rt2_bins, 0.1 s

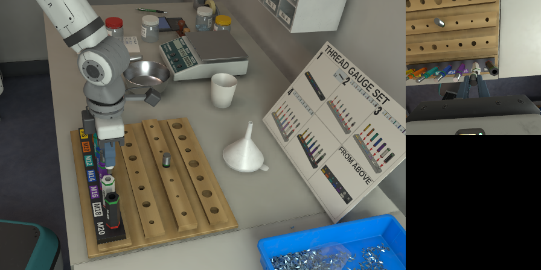R 526 -123 181, 0 1 -100, 37 -93 -1, 17. Base. Camera 694 -756 782, 2 77 -63, 99 6 10

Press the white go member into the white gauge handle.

0 128 127 127 128 128 128 255 128 128 128
